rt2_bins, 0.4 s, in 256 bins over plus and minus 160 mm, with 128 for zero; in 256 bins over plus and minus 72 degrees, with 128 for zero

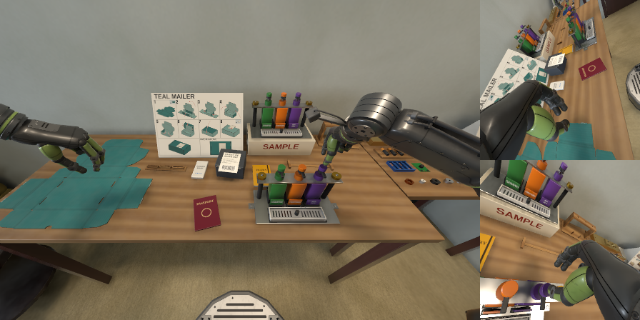R 483 -275 199, 0 0 -100, 92 -38 0, 35, tips 16 22 124, 23 71 125, 6 72 125, -10 40 66, -21 39 59. L 399 399 238, 0 0 -100, -47 88 -1, 14, tips 15 -32 124, 23 -61 126, 7 -61 125, -10 -40 66, -21 -39 59. Base. Head 0 43. Camera 104 1 538, 73 0 -68, 0 -100 0

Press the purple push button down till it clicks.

0 124 121 146 128 127 139 98 127 118 128 128 138 128 129 138 128 128 128 128 128 128 128 128 128 128 128 128 128 218 128 128 128 128 128 128 128 128 128 128 128 128 128 128 128 128 128 128 128 128
